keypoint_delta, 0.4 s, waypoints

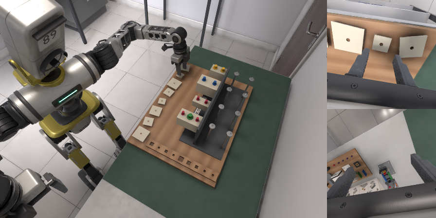R -279 506 66, 0 100 0, 67 0 74, 110. L 103 806 790, 14 99 -9, 56 0 83, 47. Base. Camera 877, 0 83 55, 100 0 0

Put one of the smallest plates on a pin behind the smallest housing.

R500500500 L492521504501500498500500499 B500500500
